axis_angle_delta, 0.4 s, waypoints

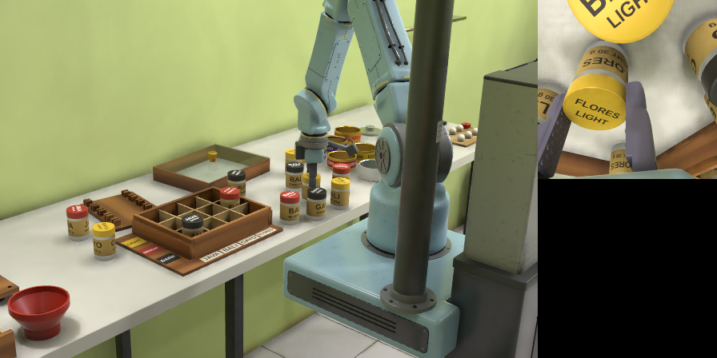R 440 -195 824, 0 0 -100, -71 71 0, 44. Base. Camera -591 1124 1453, 62 -70 -35, -74 -67 1

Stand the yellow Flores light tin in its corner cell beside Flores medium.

position: 0.7 0.7 6.0; rotation: 0.11 -0.02 -0.99 0.8; gripper: 3.4
base: 0.0 0.0 0.0
